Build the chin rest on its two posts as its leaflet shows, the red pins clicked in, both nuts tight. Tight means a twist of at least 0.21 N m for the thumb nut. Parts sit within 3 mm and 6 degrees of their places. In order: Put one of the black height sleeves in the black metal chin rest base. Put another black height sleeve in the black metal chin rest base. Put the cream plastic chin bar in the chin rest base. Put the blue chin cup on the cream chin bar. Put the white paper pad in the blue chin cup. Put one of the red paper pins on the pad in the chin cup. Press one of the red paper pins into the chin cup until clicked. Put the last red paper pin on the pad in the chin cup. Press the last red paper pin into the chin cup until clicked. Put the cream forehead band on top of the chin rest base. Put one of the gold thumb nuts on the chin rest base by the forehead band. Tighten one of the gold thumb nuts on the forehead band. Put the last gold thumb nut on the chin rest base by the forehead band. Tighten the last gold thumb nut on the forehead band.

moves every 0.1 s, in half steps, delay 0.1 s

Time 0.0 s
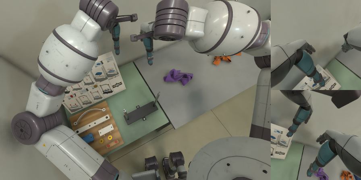C566 R512610354500600500482500598119t521486652i530630654m506630655e629587327 L474610369500600500518500402119t522514652i530370654m506370654e410613270

hold
R500496500 L500496500
R500488498e493512509 L500488500e505508510
R500476498e487518513 L500476498e509508515
R500468500e485510511 L500468498e511500515
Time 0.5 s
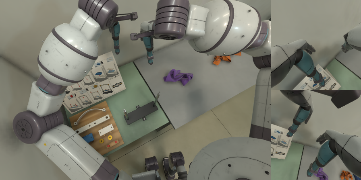C566 R512607354500600501482499598119t521486652i530630654m506630655e627588328 L473607368500600500519501402119t522514652i530370654m506370654e411614271

R500462500e485500509 L502460498e516492517
R500450498502500500500e484490505 L502450500e515482515
R500456498e486486503 L500456500e513480511
R500462498e490482501 L500462500e510480505
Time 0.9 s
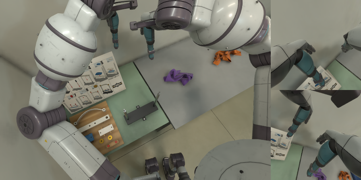C566 R512597353499600501482499598119t521486652i530630654m506630655e624587329 L474597368500600500518500402119t522514652i530370654m506370654e415610275

R500464500e492480501 L500462500e508476505
R500460502e492478501 L500462500e508474503
R500460500e492474501 L500458500502500500500e508470501
R500454498e490472499 L502454500e508468503
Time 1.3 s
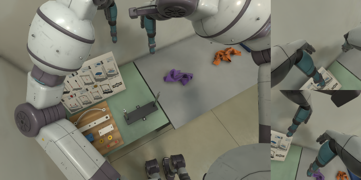C566 R512588353500600501482499598119t521486652i530630654m506630655e623582329 L474589368500600501519501402119t522514652i530370654m506370654e417604275

R500456498e492472499 L500454498e510466505
R500454500e490470499 L500454500e510464505
R500452500e492470497 L500454500e510464503
R500460500e494474497 L500460500e510470503
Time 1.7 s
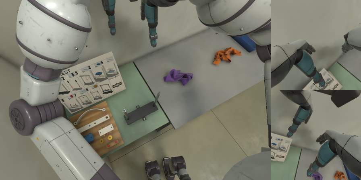C566 R512578353500600501482499598119t521486652i530630654m506630655e621575329 L474578368500600501518501402119t522514652i530370654m506370654e419597276

R500470500e496478498 L500468500500500502500e508474501
R500458500e494472497 L500460500e508466501
R500460500e494472497 L500460500e508466501
R500464498e496474496 L500464498e508470499
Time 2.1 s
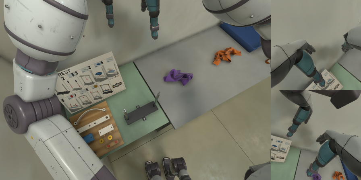C566 R513570353500600501482499598119t521486652i530630654m506630655e619570328 L474570368499600501518501402119t522514652i530370654m506370654e420590277

R500460500502500500500e495470494 L500460498e510466497
R500452500e493466493 L500452500e510460499
R500460498e493472495 L500460500e510466499
R500466500e493476495 L500466500e510472499
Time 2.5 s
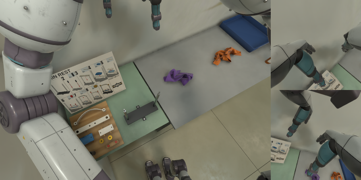C566 R512561353500600502482498598119t521486652i530630654m506630655e618563327 L474561368499600501518501402119t522514652i530370654m506370654e422583277

R500466502e493476493 L500466500e510472497
R500466502e491478493 L500466502e512470497
R500470502e491482491 L500468502e514474497
R498480502498500500500e493486489 L500480502e513478493
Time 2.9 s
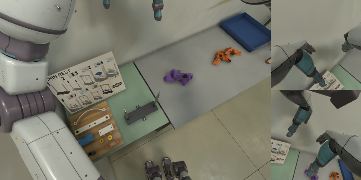C566 R513553353500600502482498598119t521486652i530630654m506630655e616559325 L474553368499600501518501402119t522514652i530370654m506370654e425576276

Re491500493 L500494504498500500500e512492497
R498504504e490514499 L498506504e510506503
Re492516503 L498512504
hold
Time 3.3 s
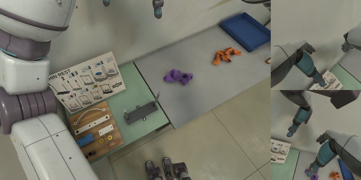C566 R512554354500600500482500598119t521486652i530630654m506630655e615561324 L473554369500600500518500402119t522514652i530370654m506370654e427577276

hold
hold
R502496496500500500500
B500498502
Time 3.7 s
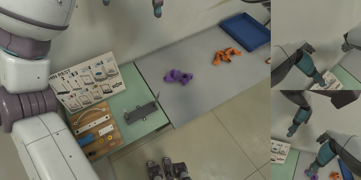C566 R512553354500600501482499598119t521486652i530630654m506630655e615560324 L474553368499600500518500402119t522514652i530370654m506370654e427576276

B500495506
B499491510
B499487513
L504496498 B499484517
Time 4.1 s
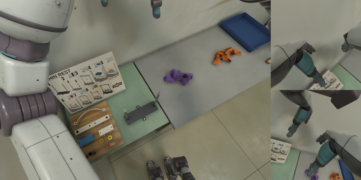C566 R511553353500600500480500598119t521486652i530630654m506630655e615560326 L472554367500600500521500402119t522514652i530370654m506370654e428576273

B499481521
B499478524
B499474528
B499472531
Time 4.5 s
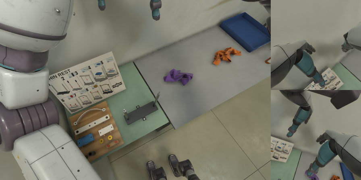C566 R508553350500600500473500596119t521486652i530630654m506630655e614560331 L468554361499600500528500404119t522514652i530370654m506370654e432576264

B498469533
B498467535
B499465538
B499464540
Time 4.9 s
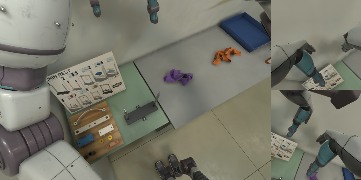C566 R505553346500600500463500593119t521486652i530630654m506630655e612560338 L465553352499600500538501407119t522514652i530370654m506370654e438576252

B499463541
B498462541
B498461542
B499461542
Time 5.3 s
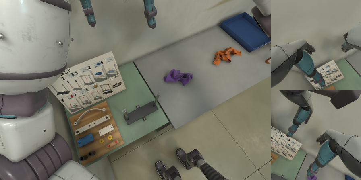C566 R502553340500600500451500587119t521486652i530630654m506630655e609560346 L460554342499600500549500413119t522514652i530370654m506370654e447576239

B499461542
B499462542
B498463541
B498464539
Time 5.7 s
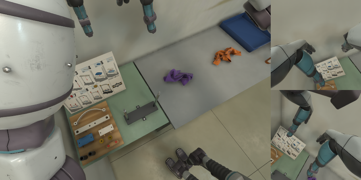C566 R499553334500600500441500581119t521486652i530630654m506630655e604560353 L458553330499600500560500420119t522514652i530370654m506370654e457576227

B499465537
B499467536
B499469533
B499472530
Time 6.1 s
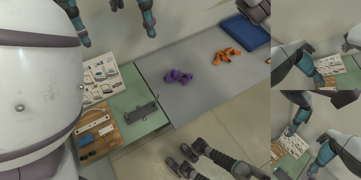C566 R498553329500600500432500574119t521486652i530630654m506630655e600560359 L457553321499600500568501427119t522514652i530370654m506370654e467576217

B499475528
B498478525
B498481521
B499484517
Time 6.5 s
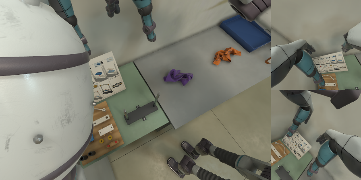C566 R497553325500600500427500568119t521486652i530630654m506630655e596560363 L457553314499600500574500432119t522514652i530370654m506370654e475576211

B500487514
B500491510
B500495505
hold
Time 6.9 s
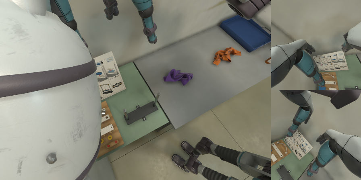C566 R497553324499600500425500566119t521486652i530630654m506630655e595560364 L457553311499600500576500435119t522514652i530370654m506370654e478576209

hold
hold
hold
hold
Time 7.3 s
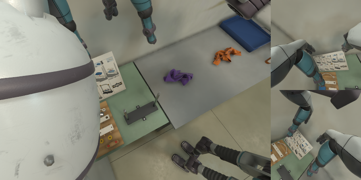C566 R496553323499600500425499566119t521486652i530630654m506630655e595560364 L457553311499600500576500435119t522514652i530370654m506370654e478576209

hold
hold
hold
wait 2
Li498500500m500512500
